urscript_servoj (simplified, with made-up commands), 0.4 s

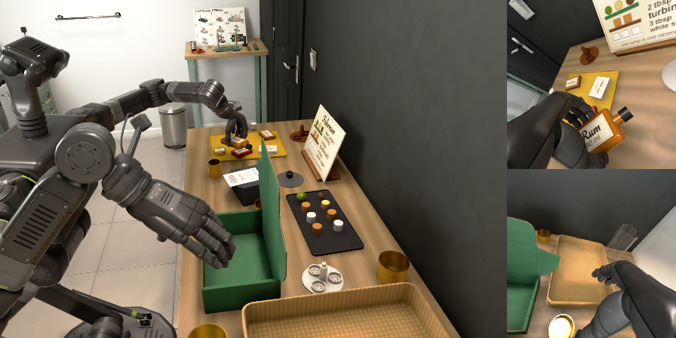R joints 107 69 -57 93 -98 98 -138, 474 -408 315, 7 23 -97, 96 -28 0, 96, tips 15 -12 123, 21 106 124, 4 106 125, -13 107 122, -28 104 102. L joints 94 62 -79 104 60 -100 85, 508 377 106, -5 -6 -100, -65 -76 8, 55, tips 15 -9 124, 21 -79 125, 4 -79 125, -13 -78 121, -27 -75 109. Torso joints 250. Base. Camera 577 -878 731, -1 86 -51, 100 -1 -3
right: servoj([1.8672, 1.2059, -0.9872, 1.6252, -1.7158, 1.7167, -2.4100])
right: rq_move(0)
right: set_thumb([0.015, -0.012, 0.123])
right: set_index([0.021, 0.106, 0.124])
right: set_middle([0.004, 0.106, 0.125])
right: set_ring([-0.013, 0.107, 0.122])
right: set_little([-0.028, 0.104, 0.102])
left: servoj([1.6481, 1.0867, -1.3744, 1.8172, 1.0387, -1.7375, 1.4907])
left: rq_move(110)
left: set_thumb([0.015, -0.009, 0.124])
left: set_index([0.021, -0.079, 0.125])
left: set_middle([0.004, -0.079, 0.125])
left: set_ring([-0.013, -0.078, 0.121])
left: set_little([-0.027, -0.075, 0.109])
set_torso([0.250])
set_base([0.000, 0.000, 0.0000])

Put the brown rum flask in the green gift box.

right: servoj([1.8619, 1.2087, -0.9889, 1.6279, -1.7153, 1.7116, -2.4094])
left: servoj([1.6781, 0.9237, -1.3661, 1.9020, 1.0911, -1.7593, 1.5000])
left: rq_move(149)
left: set_thumb([0.016, -0.034, 0.120])
left: set_index([0.021, -0.067, 0.123])
left: set_middle([0.004, -0.071, 0.123])
left: set_ring([-0.012, -0.074, 0.121])
set_torso([0.252])
